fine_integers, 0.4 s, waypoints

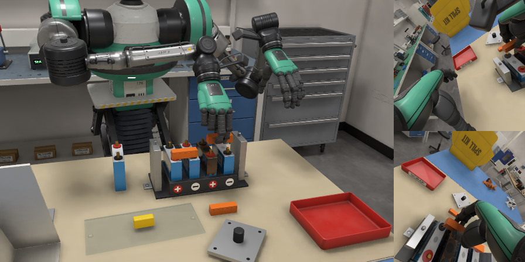R 488 98 143, 0 0 -100, 99 -13 0, 12, tips 15 33 124, 24 60 126, 5 60 125, -10 41 57, -21 41 52. L 408 311 195, 0 0 -100, -100 0 0, 96, tips 15 21 118, 21 -115 119, 4 -116 120, -13 -116 116, -28 -112 96. Base. Camera 1211 -288 510, -84 37 -40, 40 92 2
48750,9783,14326,-23628,-20649,36,1187,1533,3300,12401,2358,5979,12594,514,5993,12491,-963,4145,5708,-2141,4092,5206,40821,31076,19508,22211,-22206,-7,9600,1545,2119,11819,2111,-11473,11910,398,-11568,12014,-1257,-11592,11650,-2806,-11247,9584,0,0,0

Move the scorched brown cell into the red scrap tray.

49360,7265,14643,-23624,-20643,35,43,1833,6200,11101,2093,4139,11870,510,4586,11821,-1045,4213,5576,-2165,4162,5047,41199,28689,18999,21943,-22717,3,9600,1525,2163,11801,2105,-11493,11901,398,-11588,12009,-1267,-11660,11600,-2821,-11301,9582,10,-4,1
